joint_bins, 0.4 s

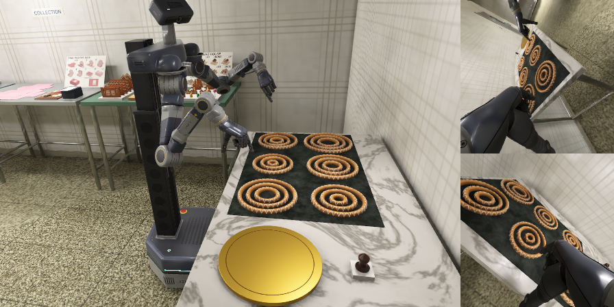R joints 93 26 -56 130 41 -103 -8, 355 -342 89, 0 0 -100, 100 0 0, 72, tips 15 -12 123, 15 105 124, 6 44 75, -10 40 66, -21 38 60. L joints 56 60 -58 101 83 -84 -66, 503 191 155, 45 0 -89, 0 100 0, 72, tips 15 12 123, 15 -105 124, 6 -43 75, -10 -40 66, -21 -38 60. Torso joints 573. Base. Camera 455 -1471 617, -10 90 -43, 99 9 -5

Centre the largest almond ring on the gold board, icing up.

129 127 128 129 129 127 127 190 128 128 128 128 128 128 128 128 128 128 128 128 128 128 128 129 128 128 130 128 128 129 190 128 128 128 128 128 128 128 128 128 128 128 128 128 128 128 128 157 124 122
